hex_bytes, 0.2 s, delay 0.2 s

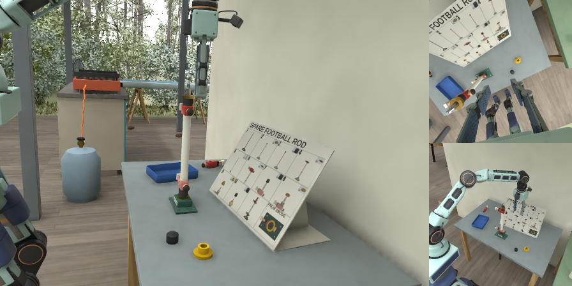R -32 59 841, 1 100 0, 12 0 -99, 56. Base. Camera 453, 2 23 97, 100 -7 0

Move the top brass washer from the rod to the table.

7995BC76980080080097B800800800
